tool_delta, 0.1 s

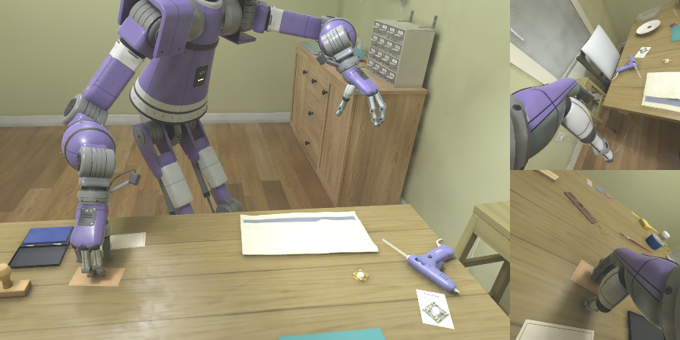R -320 596 659, 1 100 8, -3 8 -100, 35, tips 14 21 124, 23 71 125, 6 71 125, -10 40 66. L 308 378 1048, 0 100 0, -79 0 61, 96, tips 15 12 123, 21 -106 124, 4 -106 125, -13 -107 122. Camera 612, 2 47 88, 100 -3 0

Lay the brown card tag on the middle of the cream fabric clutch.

R522489504501500500501t500500500i500501500m500501500r500500500 L500500500
